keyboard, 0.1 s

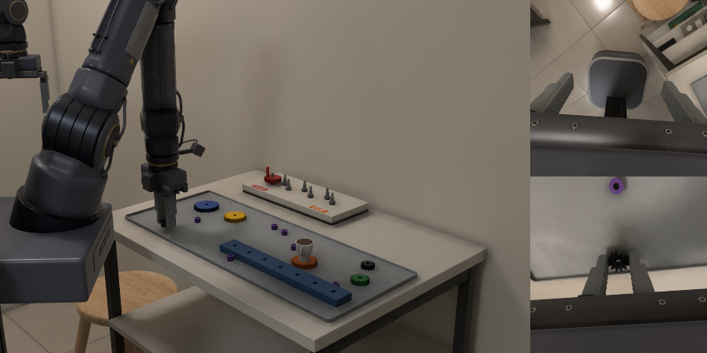R -221 584 1430, 0 100 0, 66 0 -75, 26. L -572 373 1602, 0 100 0, 100 0 3, 110. Base. Camera 615, 0 32 95, 100 1 0

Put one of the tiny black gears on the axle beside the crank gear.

R> d7 r17 w5 e3 x26
